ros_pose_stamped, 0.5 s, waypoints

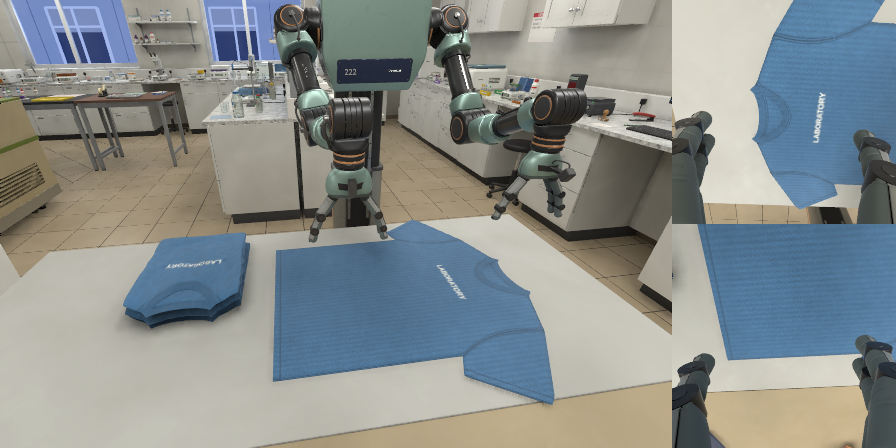R 600 -161 1062, 0 0 -100, 0 100 0, 126, tips 0 -75 146, 12 74 147, -12 74 147. L 568 269 1062, 0 0 -100, 0 -100 0, 126, tips 0 75 145, 12 -74 147, -12 -74 147. Base. Camera 1187 -268 1412, -87 12 -48, 14 99 -1
right_pose: {position: {x: 0.5996, y: -0.1614, z: 1.0618}, orientation: {x: 0.000, y: -1.000, z: 0.000, w: 0.000}}
right_gripper: {position: 0.1261}
right_thumb: {thumb_x: 0.0000, thumb_y: -0.0749, thumb_z: 0.1456}
right_index: {index_x: 0.0115, index_y: 0.0736, index_z: 0.1467}
right_middle: {middle_x: -0.0115, middle_y: 0.0736, middle_z: 0.1467}
left_pose: {position: {x: 0.5685, y: 0.2691, z: 1.0616}, orientation: {x: 1.000, y: 0.000, z: -0.001, w: 0.000}}
left_gripper: {position: 0.1261}
left_thumb: {thumb_x: 0.0000, thumb_y: 0.0752, thumb_z: 0.1454}
left_index: {index_x: 0.0115, index_y: -0.0741, index_z: 0.1465}
left_middle: {middle_x: -0.0115, middle_y: -0.0741, middle_z: 0.1465}
base: {forward: 0.0000, left: 0.0000, turn_left: 0.000}

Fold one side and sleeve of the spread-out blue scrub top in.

right_pose: {position: {x: 0.5997, y: -0.1617, z: 0.9562}, orientation: {x: 0.000, y: -1.000, z: 0.000, w: 0.001}}
left_pose: {position: {x: 0.5689, y: 0.2687, z: 0.9561}, orientation: {x: 1.000, y: 0.000, z: 0.000, w: 0.000}}
